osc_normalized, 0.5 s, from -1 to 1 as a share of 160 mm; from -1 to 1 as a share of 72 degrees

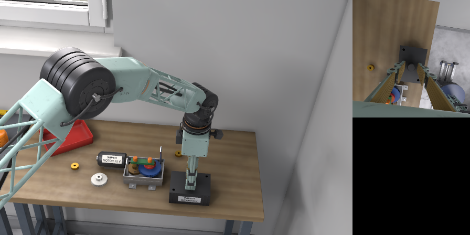R 741 -646 83, 0 0 -100, -100 0 0, 46. Camera -290 -601 1237, 76 1 -65, 6 -100 5

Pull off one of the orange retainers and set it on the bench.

[0.056, 0.133, 0.255, -0.001, -0.002, 0.000, 0.64]
